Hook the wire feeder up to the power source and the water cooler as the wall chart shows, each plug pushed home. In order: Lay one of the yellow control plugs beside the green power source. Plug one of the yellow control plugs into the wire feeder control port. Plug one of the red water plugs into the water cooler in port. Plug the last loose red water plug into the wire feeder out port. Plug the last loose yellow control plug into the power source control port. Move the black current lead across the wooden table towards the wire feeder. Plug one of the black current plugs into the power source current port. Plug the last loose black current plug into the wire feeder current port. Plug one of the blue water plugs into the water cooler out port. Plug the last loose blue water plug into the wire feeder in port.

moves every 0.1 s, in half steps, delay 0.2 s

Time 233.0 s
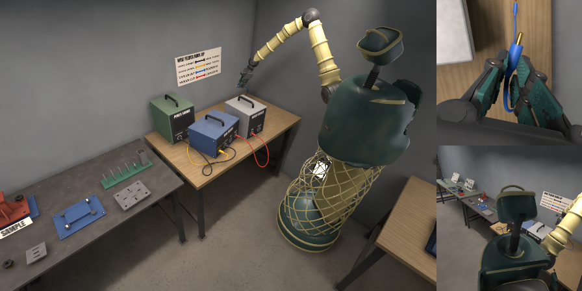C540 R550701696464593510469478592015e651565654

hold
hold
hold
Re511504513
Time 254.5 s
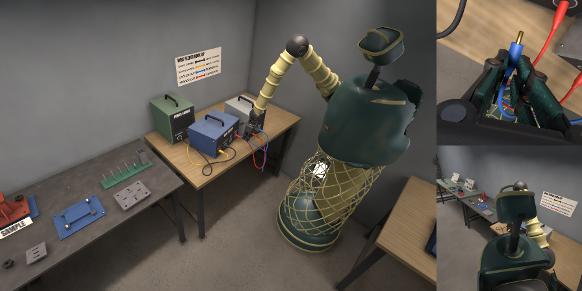C540 R551753568484598512556498583015e602581548

R456538526
R477516514
hold
R501500497
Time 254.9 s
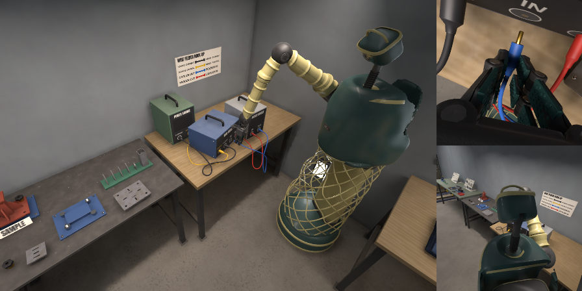C540 R539765574488599508556500583015e588594562

hold
hold
hold
hold
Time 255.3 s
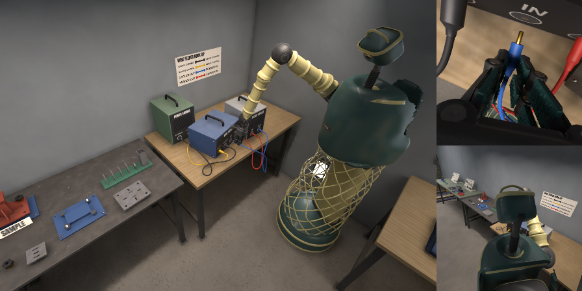C540 R539765574487599508556500583015e588595562

R499500498
hold
hold
hold
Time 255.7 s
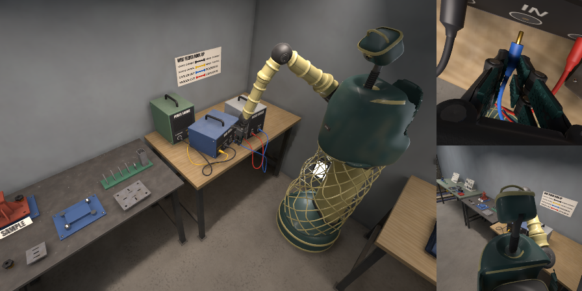C540 R539765573488599508556500583015e587595562

R500498500
hold
hold
hold
hold
